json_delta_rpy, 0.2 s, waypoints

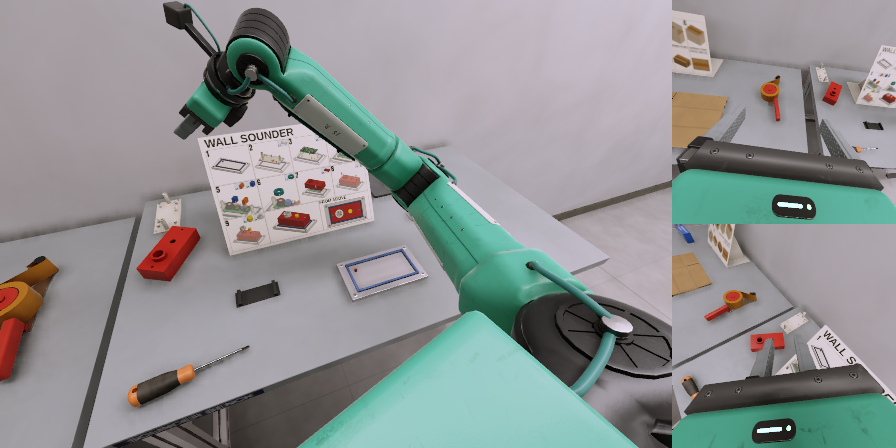R 657 -89 358, 65 49 -58, 71 -66 24, 30. L 442 457 333, 83 -25 -50, -30 -95 -2, 110. Base. Head -34 43. Camera 124 -45 552, 61 -41 -68, -55 -83 0

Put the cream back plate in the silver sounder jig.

{"right": {"position": {"x": 44.3, "y": 30.6, "z": 0.0}, "rotation": {"roll": 0.3, "pitch": 1.6, "yaw": -6.0}}, "left": {"position": {"x": -0.2, "y": -0.5, "z": 0.3}, "rotation": {"roll": 0.0, "pitch": -0.1, "yaw": 0.0}}, "base": {"forward": -0.1, "left": 0.0, "turn_left": 0.0}}
